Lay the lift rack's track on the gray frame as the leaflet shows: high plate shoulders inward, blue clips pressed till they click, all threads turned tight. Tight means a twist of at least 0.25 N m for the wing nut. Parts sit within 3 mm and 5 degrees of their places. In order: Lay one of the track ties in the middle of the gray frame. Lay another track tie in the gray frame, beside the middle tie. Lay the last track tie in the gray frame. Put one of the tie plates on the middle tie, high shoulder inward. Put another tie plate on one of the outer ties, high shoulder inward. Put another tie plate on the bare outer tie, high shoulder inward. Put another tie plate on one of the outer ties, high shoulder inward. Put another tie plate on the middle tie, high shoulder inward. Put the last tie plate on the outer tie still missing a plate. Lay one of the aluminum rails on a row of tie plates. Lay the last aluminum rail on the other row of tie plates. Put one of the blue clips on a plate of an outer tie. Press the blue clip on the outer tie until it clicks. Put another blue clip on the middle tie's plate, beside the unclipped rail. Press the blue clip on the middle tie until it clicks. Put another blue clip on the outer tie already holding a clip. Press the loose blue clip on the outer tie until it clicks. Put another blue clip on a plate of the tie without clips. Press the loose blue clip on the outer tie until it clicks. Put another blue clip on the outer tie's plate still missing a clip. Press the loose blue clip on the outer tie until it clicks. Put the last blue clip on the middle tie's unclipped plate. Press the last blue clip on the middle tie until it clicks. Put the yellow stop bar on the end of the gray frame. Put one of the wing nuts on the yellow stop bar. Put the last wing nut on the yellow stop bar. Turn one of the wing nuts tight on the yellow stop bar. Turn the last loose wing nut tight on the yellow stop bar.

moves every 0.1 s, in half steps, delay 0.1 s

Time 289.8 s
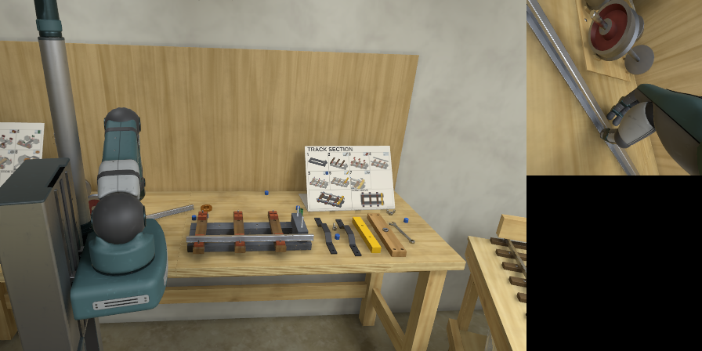C522 R381687600526594522436500577022t516526624i521565625m504563624e403569515

R504474499497504503500m500503501
R510470496496512507500
R517472492494518511500t500501500
R521472493491522514500
R523474492490524516500
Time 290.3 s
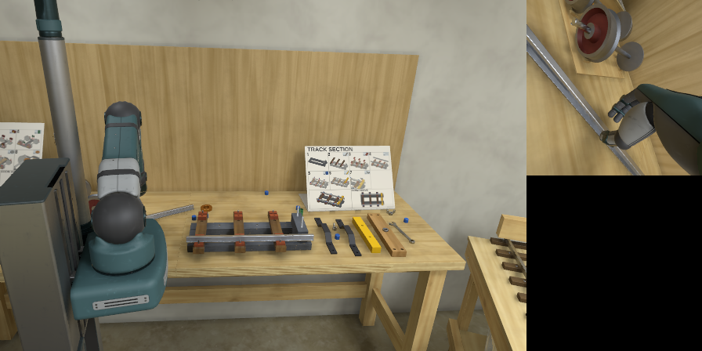C522 R383681599522596517444499583028t515525624i521568625m504568625e405564513

R518480493493522513500
R514486494494516508500
R508492497496508504500
hold
hold
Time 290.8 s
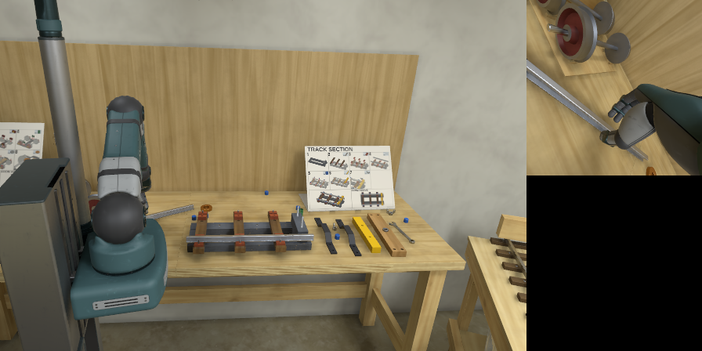C522 R387677597516598508456499590028t515525624i521568625m504568625e408560511

hold
B504500504
B515500515
B531501530
R503500500 B545502542
B554502549
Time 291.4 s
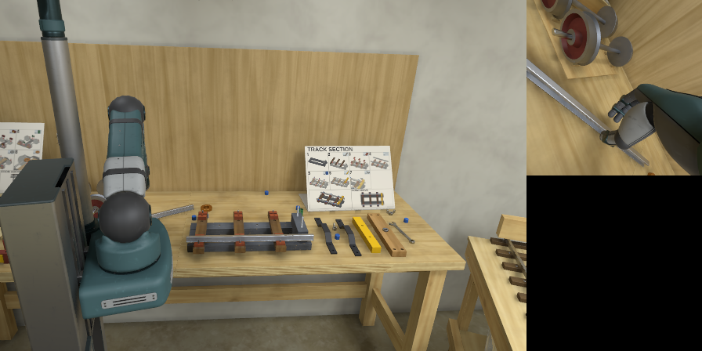C522 R384677598516598509452500588028t515525624i521568625m504568625e410560513

R500500500 B557502552
B554502551
B544502543
B530501530
B513500513
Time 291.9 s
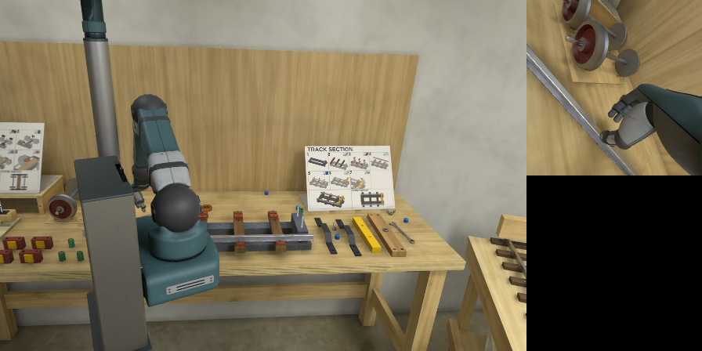C522 R382677600513598511437500577028t515525624i521568625m504568625e422560521

R499498499
hold
hold
hold
R507498499497506503500 B500500500
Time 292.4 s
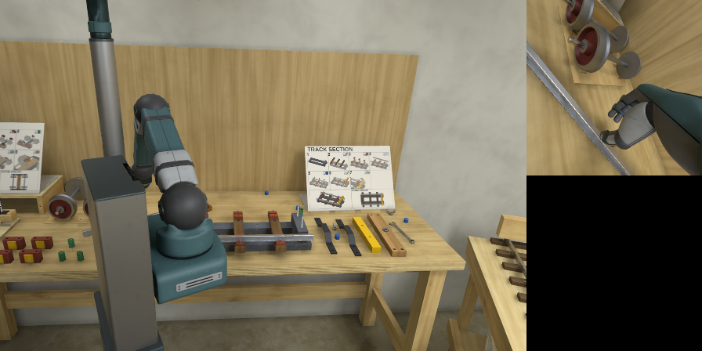C522 R381677601513598512435500576028t515525624i521568625m504568625e423559522

R511498497494512506500
R513504499494512506500
R511508500496510504500
R506508500497506503500
hold
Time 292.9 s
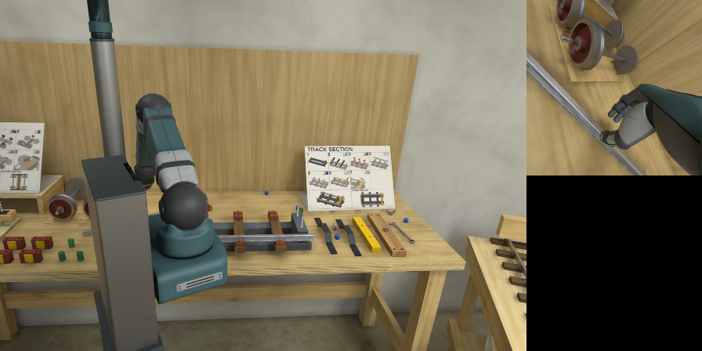C522 R383678600510599507441500581028t515525624i521568625m504568625e424559522

hold
hold
R497510500
R494522500499502501500
R493530499
R494530497
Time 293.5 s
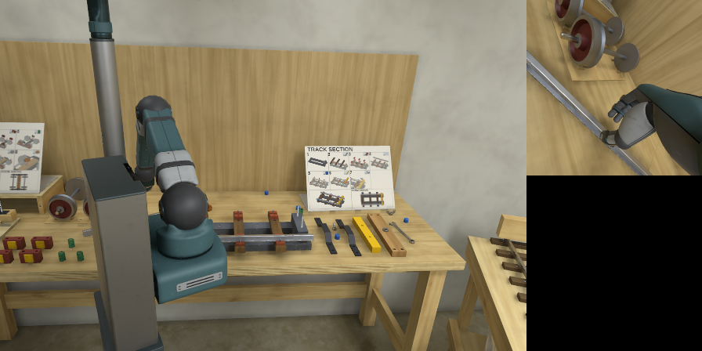C522 R383680600510599506442501582028t515525624i521568625m504568625e423561523

R497528497501500501500
R499526499
R500518500
hold
hold
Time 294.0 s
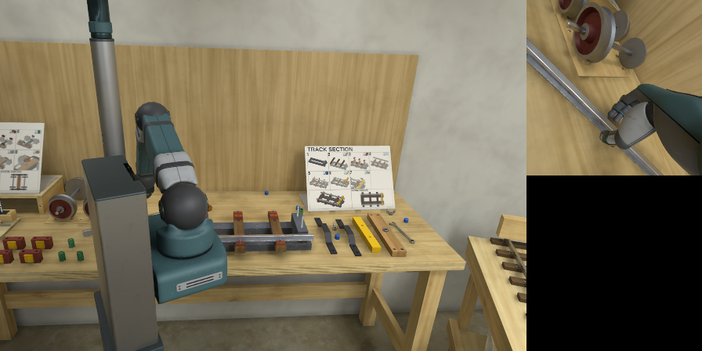C522 R382687600509599506443500582028t515525624i521568625m504568625e422566525

Rt500505500i500496500m500495500
hold
Rt500505500i500496500m500495500
Rt500504500i500496500m500495500
Rt500504500i500496500m500495500
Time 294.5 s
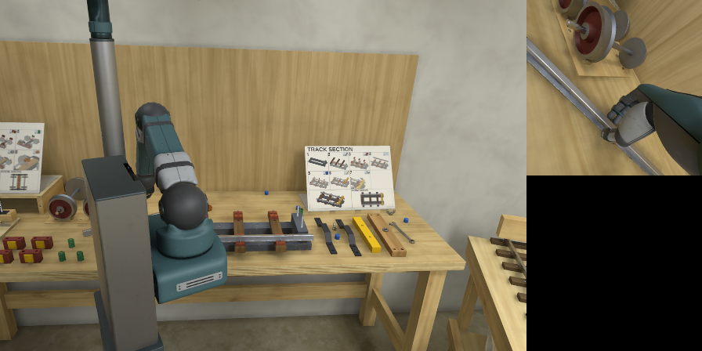C522 R382687600509599506443500582018t515530624i521564625m504563625e422566525

Rt500504500i500496500m500495500
Rt500504500i500496500m500495500
Rt500504500i500496500m500500499
Rt500499500i500495500m500501499
Rt500502499i500499500m500498499
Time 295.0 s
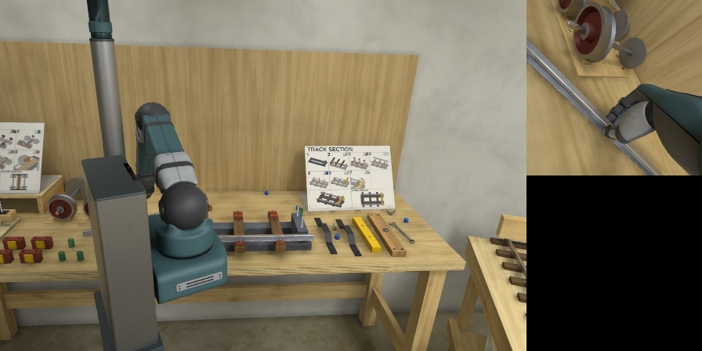C522 R382687600509599506443500582010t515534625i521559626m504559626e422566525

Rt500506498i500497498m500496499
Rt501511497i500496498m500495499
Rt501512497i500494498
Rm500496499
R500498500m500495498
R500488500
R501474499
R506460494
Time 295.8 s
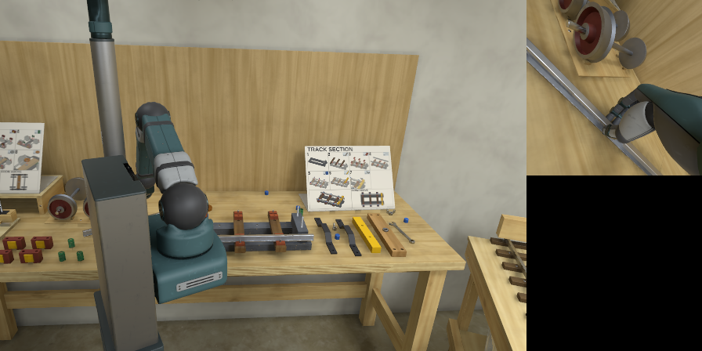C522 R382687600509599506443500582007t515535625i521558625m504558625e422566525

R514452489500502500500
R527438479
R537428472500504500500
R543424466500504500500
R540430466500504500500
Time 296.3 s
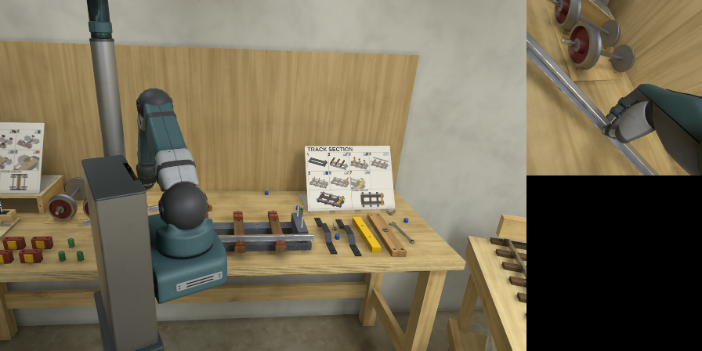C522 R387673596509599506444500583007t516535625i521558625m504557625e426553519

R533442473499504499500
R524458482
R514476489
hold
hold
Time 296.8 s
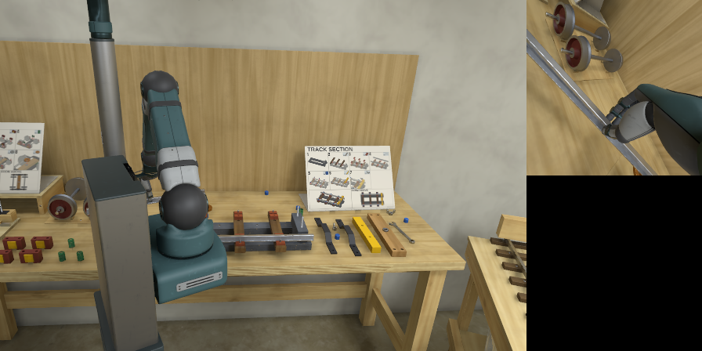C522 R395660590509599506446500584007t516535625i521558625m504557625e432542511

hold
B500500496
B500500486
B500500470
R503498500500502500500 B500500454
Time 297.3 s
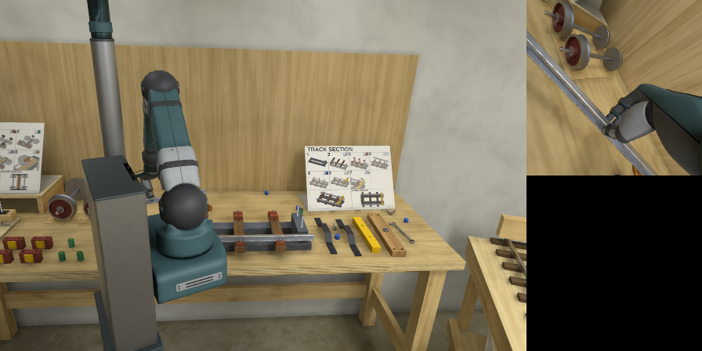C522 R397660590510599506448500585007t516535625i521558625m504557625e433542511

B500500442
R503498500 B500500433
B500500428
B500500426
B500500429
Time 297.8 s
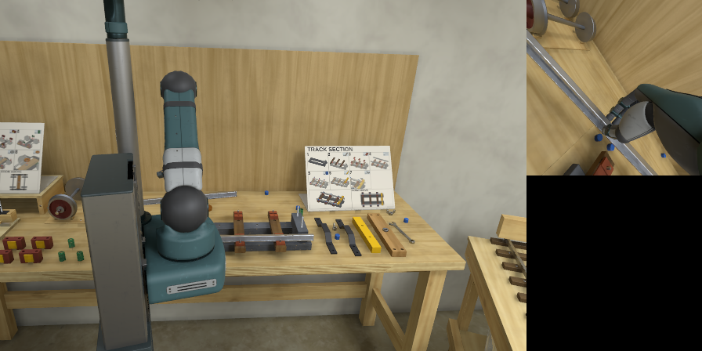C522 R428660597510599503467500594007t516535625i521558625m504557625e447542512

B500500436
B500500446
B500500458
Rt499510497 B500500472
R499498499 B501500488
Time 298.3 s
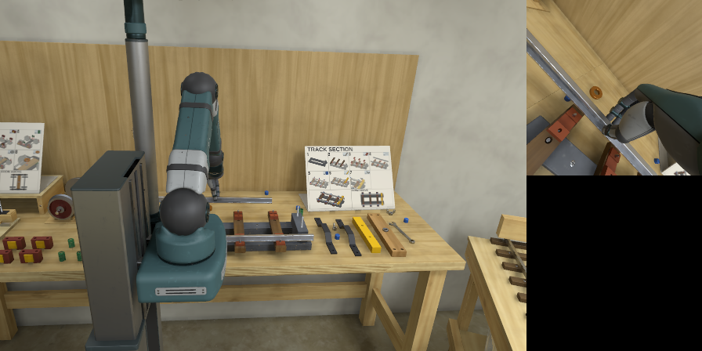C522 R460661597511599501489500599007t516535625i521558625m504557625e460542510

R497498500 B509500499
B523500502
R503498500500500500500 B539500501
B550500499
B556500499
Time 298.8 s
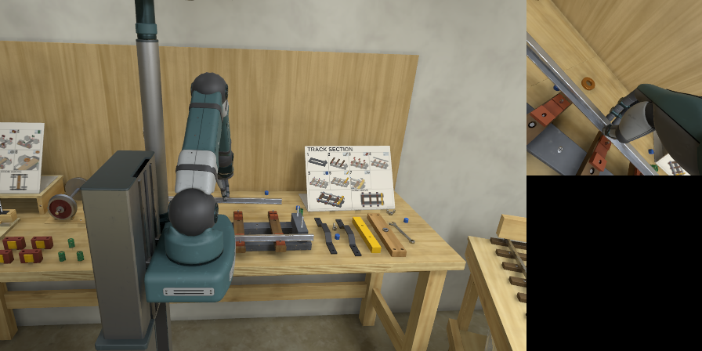C522 R471660597511599501490500600007t515535625i521558625m504557625e470542510

B554500500
B547500500
B535500500
B519500500
hold
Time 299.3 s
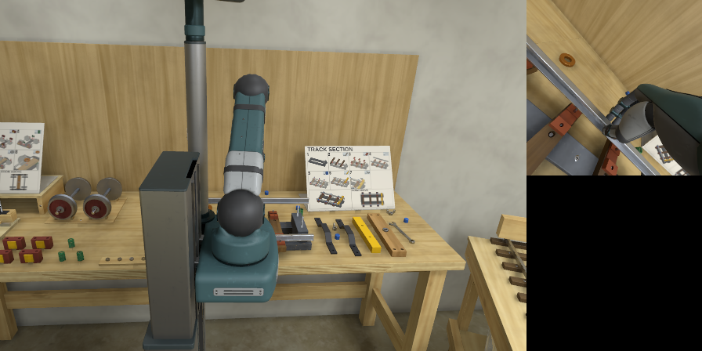C522 R498661598510599501490500600007t515535625i521558625m504557625e495542511

hold
hold
hold
hold
hold
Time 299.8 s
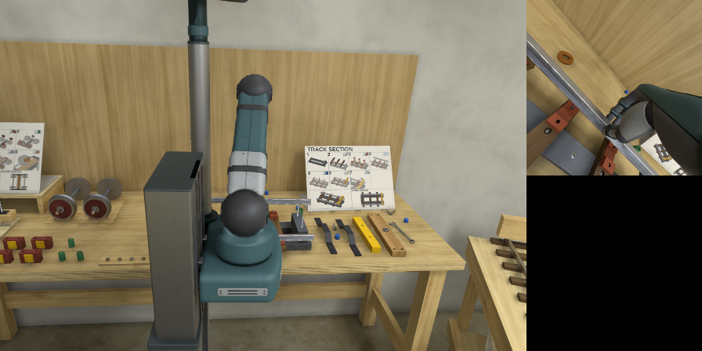C522 R498661598511599501490500600007t515535625i521558625m504557625e497542511

hold
hold
R484514487501496499500
R469528477501492499500
R466534477503492500500
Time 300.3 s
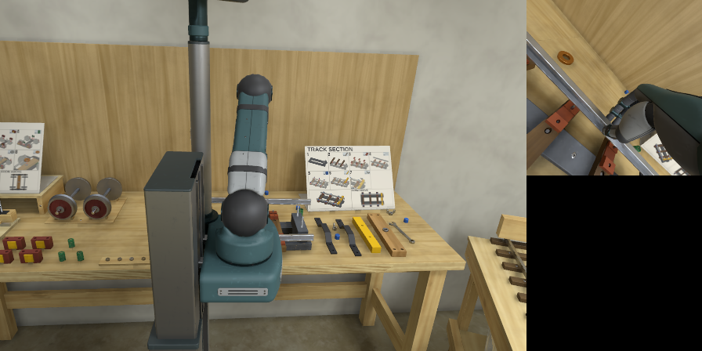C522 R497662597511599501489500599007t515535625i521558625m504557625e496542511

R475532483503494500500
R487520490
Rt500510497m501494498
hold
hold
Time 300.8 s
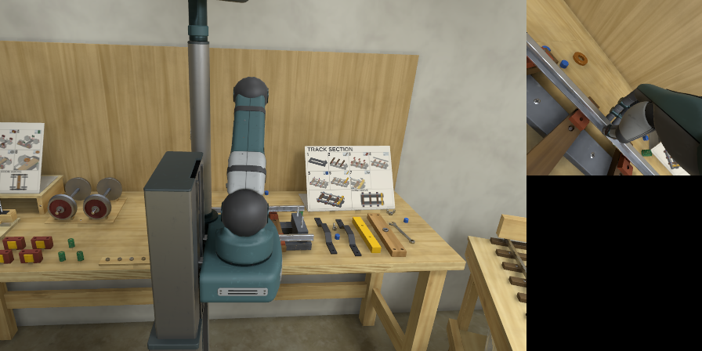C522 R492668594511599503485499599007t515535625i521558625m504557625e494544513

R500502500501502501500
R500508500
R500510500501502501500
R499506501
R499504504
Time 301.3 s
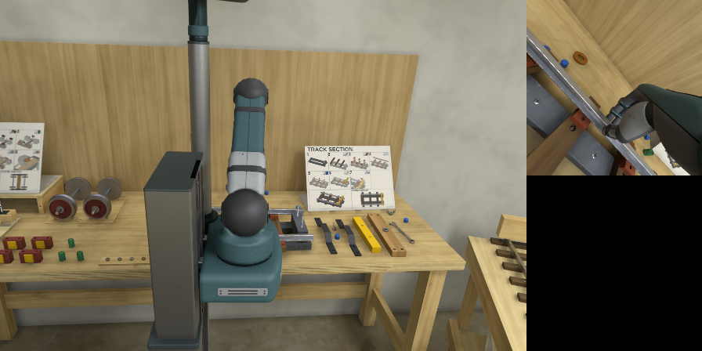C522 R492670594511599504486498599007t515535625i521558625m505557626e494545514

R500500508
R500500511
R499498510
R499498507
R500498506
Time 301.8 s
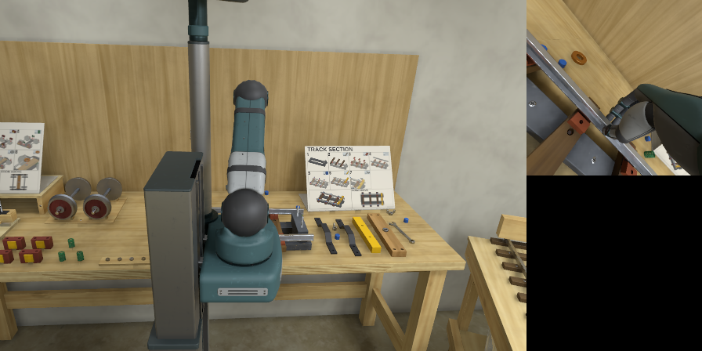C522 R492671596510599504486498599007t515535625i521558625m505557626e494546516

R500502503
R500506500
R500504494
R500500492
R500498492
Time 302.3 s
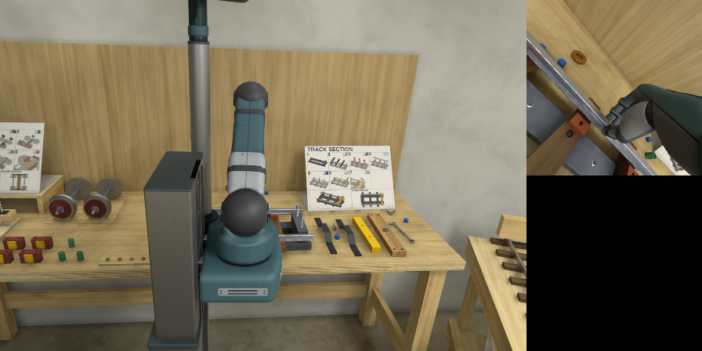C522 R492672597510599504486498599007t515535625i521558625m505557626e494547516

R501500493
R501502496
R500504497
R499504499
R500504500
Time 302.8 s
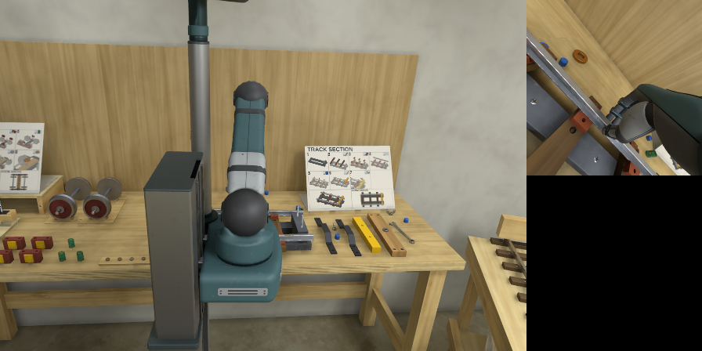C522 R492672595510599504486497599007t515535625i521558625m505557626e494547516

R500504503
hold
R500500500
hold
Rt501510497m500494497
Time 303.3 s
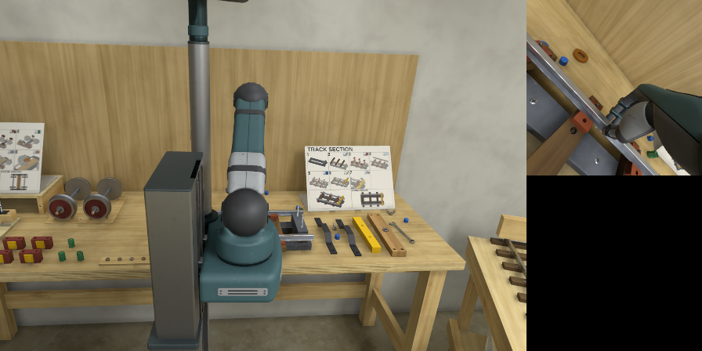C522 R492674596510599504486497599007t515535625i521558625m505557626e494548517

R500498500
R500500500t501507498i499496499m500496498
Rt500503499i500499499m500499499
Rt500499500i500501500m500501500
Rt500497500i500503500m500503500
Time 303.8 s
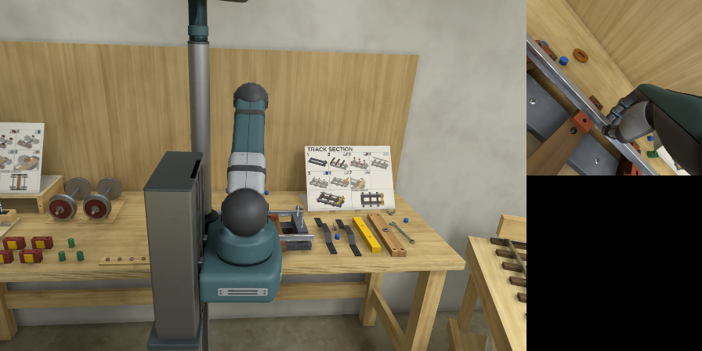C522 R492674596510599504486497599009t516534625i521558625m504558626e494548517

Rt500495500i500505500m500505500
Rt499491500i500509500m500510500
R500498500t499494500i500507500m500508500
R500488500i500504500
R504476499t500498500i500503500m500503500
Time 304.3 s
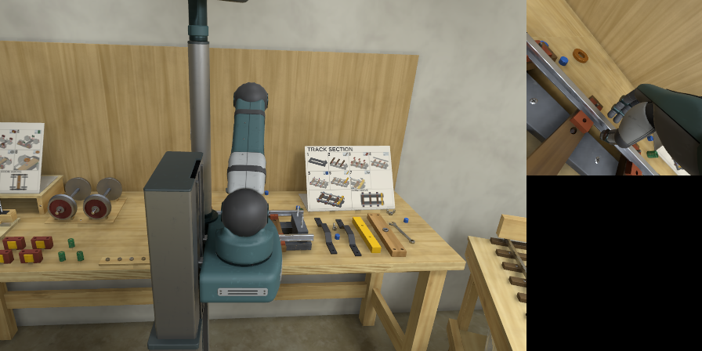C522 R492673596510599504486498599026t515526625i521567625m504567626e494548517

R520468492500500497500
R538466487500500494500
R554462480501502493500
R565458475500502492500
R565456475500502492500
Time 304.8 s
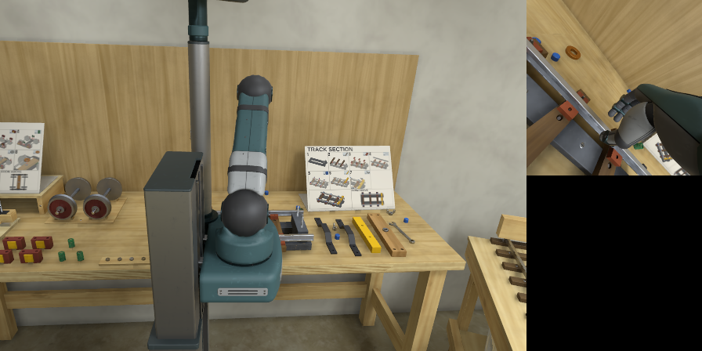C522 R501665593514599505487497599030t515525625i521570625m504570626e497542512

R559462475500502492500
R547470479500502494500
R537476486500502494500
R523488492
R510496496
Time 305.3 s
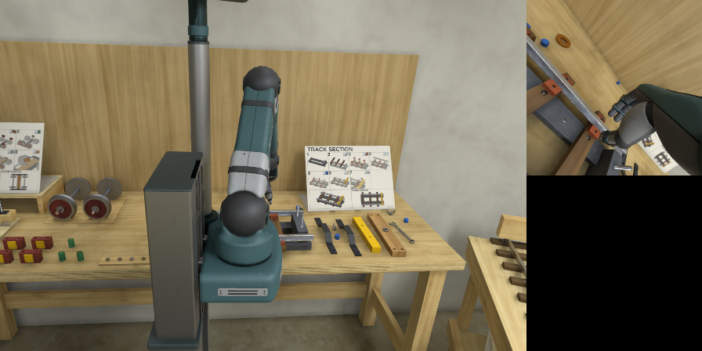C522 R513656588520598505489498599030t515525625i521570625m504570626e501536504

hold
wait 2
Rt500496500i500505501m500496497
Rt500485501i498517502m500483486
Rt500473500i496528500m501476469
Rt501469498i495529497m502479460
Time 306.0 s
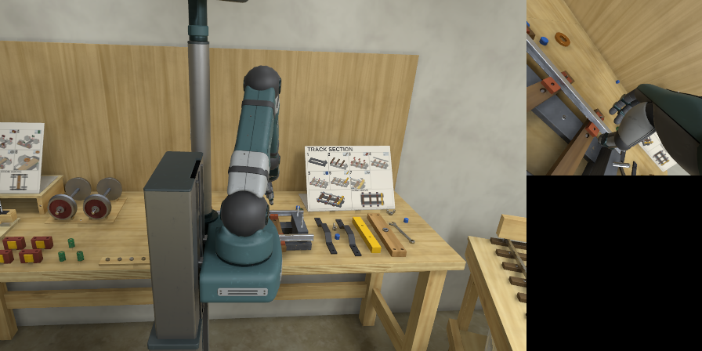C522 R514656588520598504489498599038t515516626i520581627m504558616e502535503

Rt500477497m501493469
Rt500488498m501500482
Rm500500491
hold
hold
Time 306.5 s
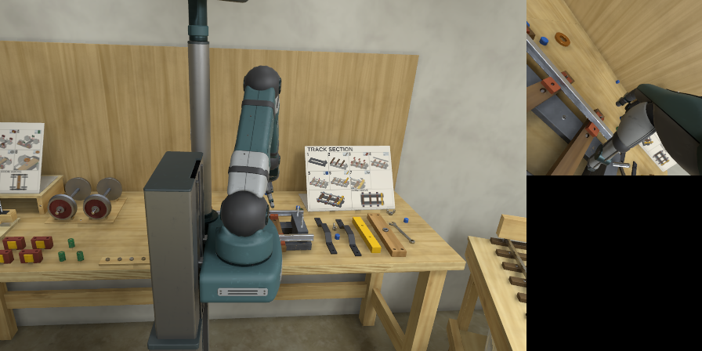C522 R514656588520598504489498599071t515488623i516605624m506544576e502535503

hold
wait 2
B503500500
B512500500
B526500500
B541500499
